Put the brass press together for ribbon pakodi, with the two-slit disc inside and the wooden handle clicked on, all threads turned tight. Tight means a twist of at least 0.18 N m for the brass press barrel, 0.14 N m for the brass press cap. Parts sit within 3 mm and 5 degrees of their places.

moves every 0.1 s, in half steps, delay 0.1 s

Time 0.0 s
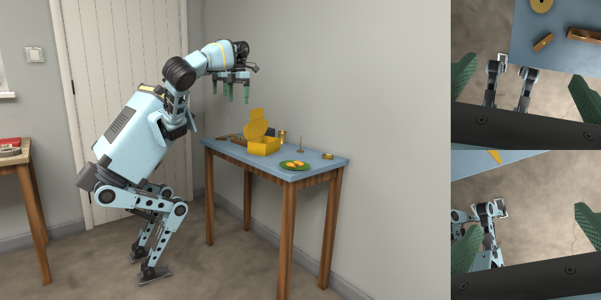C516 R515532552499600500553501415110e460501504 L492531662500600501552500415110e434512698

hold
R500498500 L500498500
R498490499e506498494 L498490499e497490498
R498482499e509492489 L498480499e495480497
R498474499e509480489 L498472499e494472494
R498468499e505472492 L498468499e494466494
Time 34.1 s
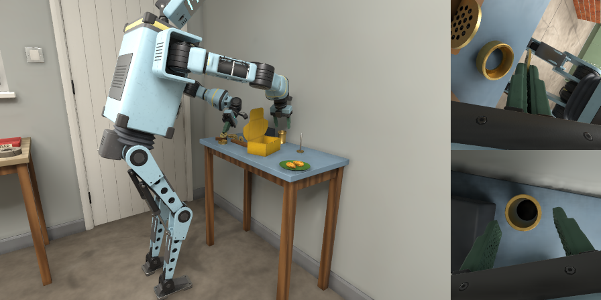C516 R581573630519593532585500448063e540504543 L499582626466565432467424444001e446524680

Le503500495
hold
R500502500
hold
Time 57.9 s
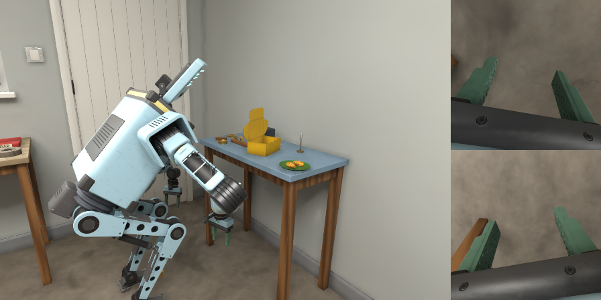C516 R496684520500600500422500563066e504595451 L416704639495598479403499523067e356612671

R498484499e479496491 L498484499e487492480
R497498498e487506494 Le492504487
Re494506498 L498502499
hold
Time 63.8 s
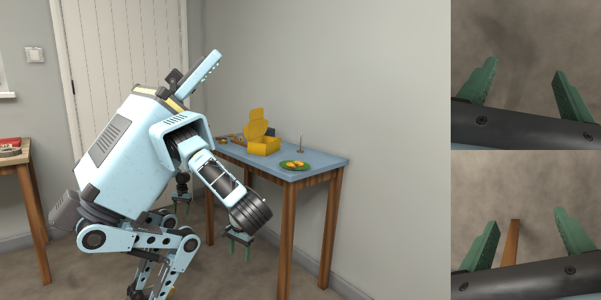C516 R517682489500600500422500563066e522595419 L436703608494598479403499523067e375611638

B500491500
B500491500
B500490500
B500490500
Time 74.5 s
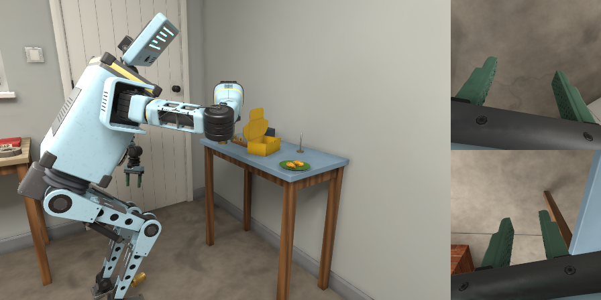C516 R505570536501600500563499577032e499538462 L362668630494598479403499523067e310563660

B510496500
B509497500
B509497500
B509497500
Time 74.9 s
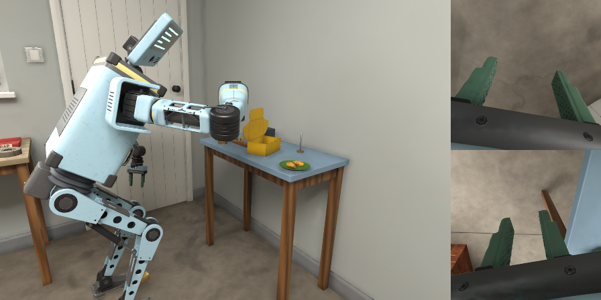C516 R509570537501600500563499577032e502538463 L366668631494598479403499523067e314563661

B508497500
B507497500
B507498500
B506498500
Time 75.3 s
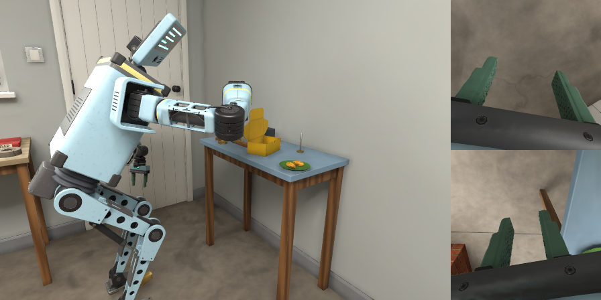C516 R513570538501600500563499577032e507538464 L370668632494598479403499523067e318563662

B505498500
B504499500
B503499500
hold
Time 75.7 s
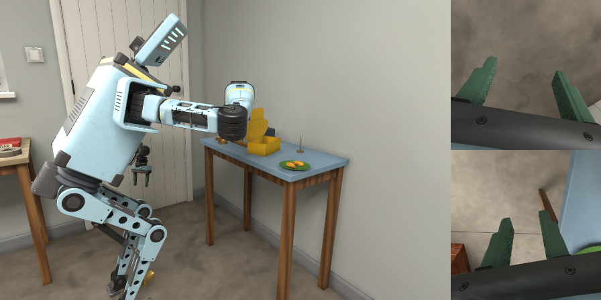C516 R515570539501600500563499577032e509538464 L372668632494598479403499523067e320563663

hold
B501500500
B502499500
B503499500
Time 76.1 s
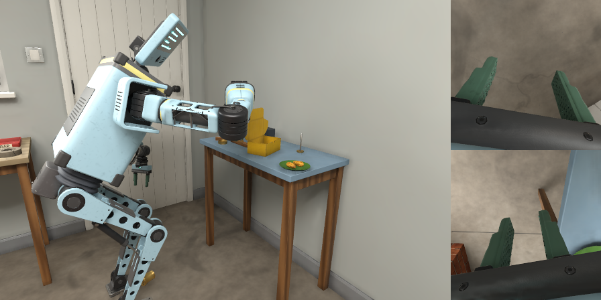C516 R515570539501600500563499577032e509538464 L372668632494598479403499523067e320563663

B504499500
B505498500
B506497500
B507497500
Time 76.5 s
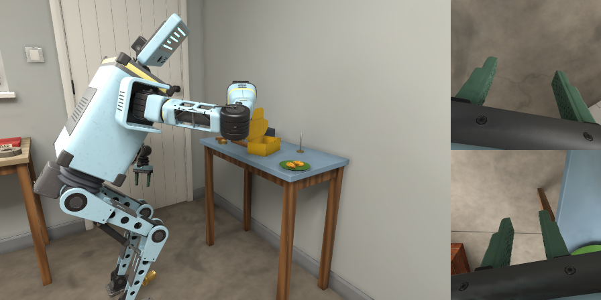C516 R518570539501600500563499577032e511538465 L374668633494598479403499523067e323563663

B508497500
B509497500
B509497500
B509497500
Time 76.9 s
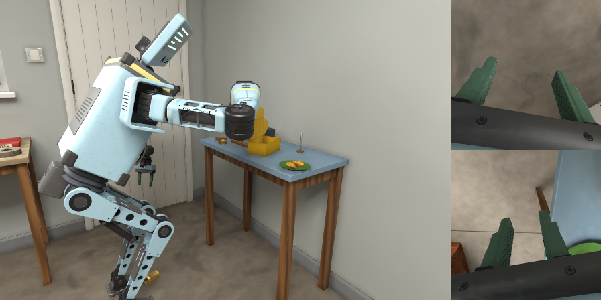C516 R522570540501600500563499577032e515538466 L378668634494598479403499523067e327563664

B510497500
B510497500
B510497500
B509496500
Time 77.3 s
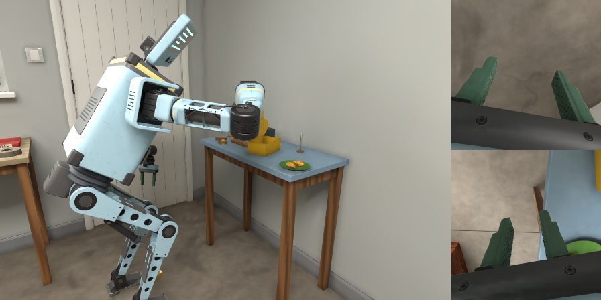C516 R526570542501600500563499577032e520538467 L383668635494598479403499523067e331563665

B509496500
B509497500
B508497500
B507498500
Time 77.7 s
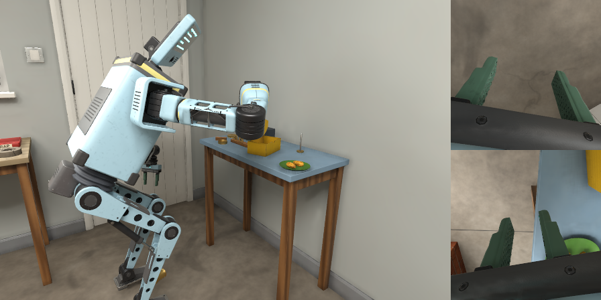C516 R530570543501600500563500577032e524538468 L387668636494598479403499523067e335563666

B507498500
B506498499
B505498500
B504499500
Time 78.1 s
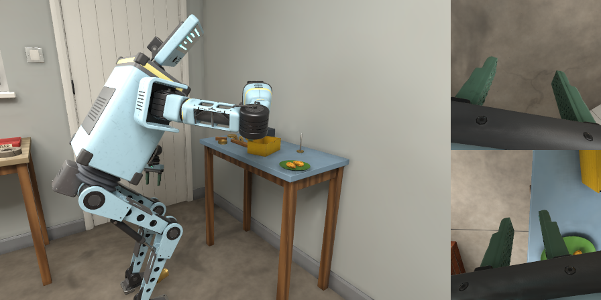C516 R533571543501600500563500577032e527538469 L390668637494598479403499523067e338563667

B502499500
hold
B501500500
hold
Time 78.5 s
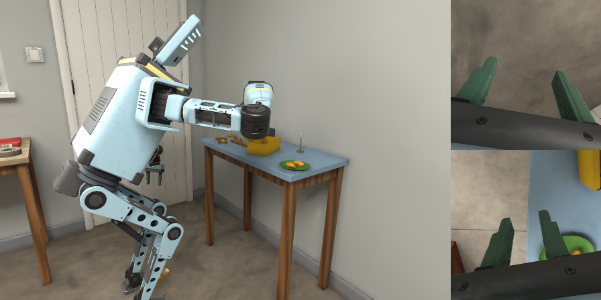C516 R534570543501600500563499577032e527538469 L390668637494598479403499523067e339563667

B502499500
B503498500
B505498500
B506498500
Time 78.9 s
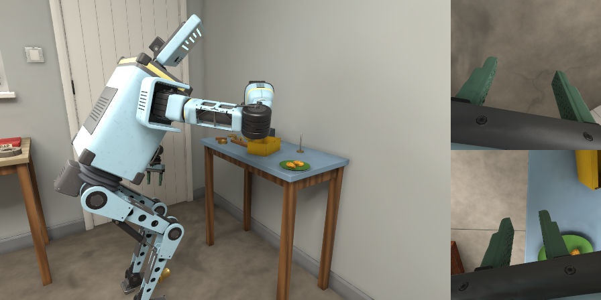C516 R535570543501600500563499577032e528538469 L391668637494598479403499523067e339563667

B506498500
B507498500
B508497500
B509497500
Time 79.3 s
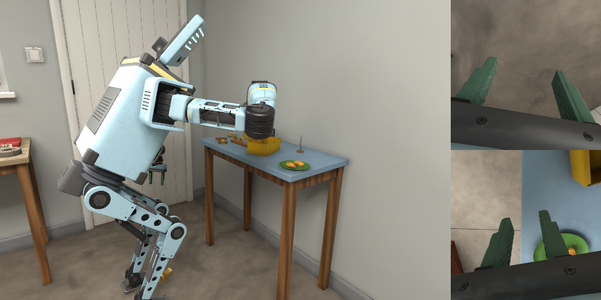C516 R538570544501600500563499577032e532538470 L395668638494598479403499523067e343563669

B509497500
B509497500
B509496500
B510496500
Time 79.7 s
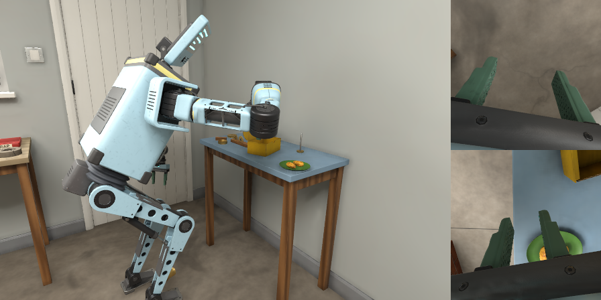C516 R542570546501600500563499577032e536538471 L399668639494598479403499523067e347563670

B510497500
B510497500
B509497500
B508497500
